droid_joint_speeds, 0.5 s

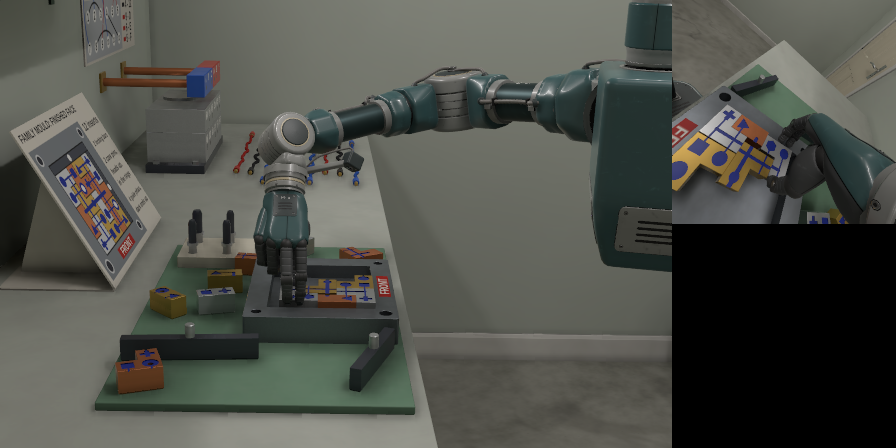R joints 83 42 -92 90 117 -65 -66, 510 -64 922, 0 -2 -100, -26 97 -2, 53, tips 15 11 124, 24 78 125, 6 78 125, -10 43 56, -22 41 51. Torso joints 697. Base. Camera 162 1100 1382, 23 -93 -29, -97 -25 2

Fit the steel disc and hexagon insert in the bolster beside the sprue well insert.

[-0.05, 0.00, 0.01, 0.00, 0.00, 0.05, -0.02, 0.37, 0.000, -0.008, 0.000, 0.000, 0.007, 0.000, 0.000, 0.007, 0.000, 0.000, -0.002, 0.011, 0.000, -0.003, 0.009, 0.000, 0.000, 0.000, 0.000]
